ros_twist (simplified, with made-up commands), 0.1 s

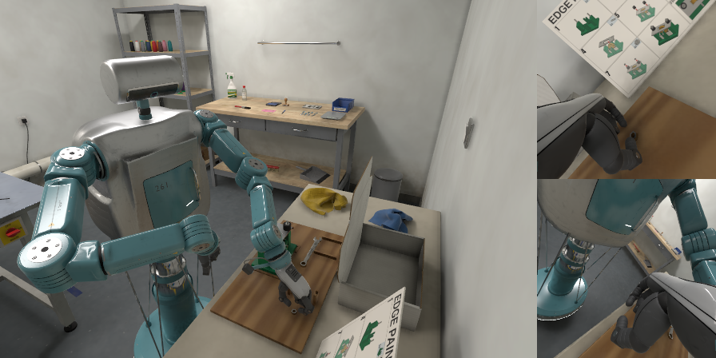R 393 -105 117, 0 0 -100, -50 87 0, 12, tips 18 28 106, 18 66 108, 6 43 74. L 628 -28 23, 0 0 -100, -100 1 0, 13, tips 17 -27 107, 18 -66 108, 6 -43 74. Base. Camera 906 -539 721, -52 73 -45, 82 57 -2

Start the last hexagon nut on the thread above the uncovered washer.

right_twist: {linear: {x: 0.000, y: 0.000, z: 0.000}, angular: {x: 0.00, y: 0.00, z: 0.00}}
right_gripper: {position: 0.012}
right_thumb: {thumb_x: 0.000, thumb_y: 0.000, thumb_z: 0.000}
right_index: {index_x: 0.000, index_y: 0.000, index_z: 0.000}
right_middle: {middle_x: 0.000, middle_y: 0.000, middle_z: 0.000}
left_twist: {linear: {x: -0.004, y: -0.001, z: -0.037}, angular: {x: 0.00, y: 0.00, z: 0.00}}
left_gripper: {position: 0.013}
left_thumb: {thumb_x: 0.000, thumb_y: 0.000, thumb_z: 0.000}
left_index: {index_x: 0.000, index_y: 0.000, index_z: 0.000}
left_middle: {middle_x: 0.000, middle_y: 0.000, middle_z: 0.000}
cmd_vel: {linear: {x: 0.000, y: 0.000}, angular: {z: 0.00}}
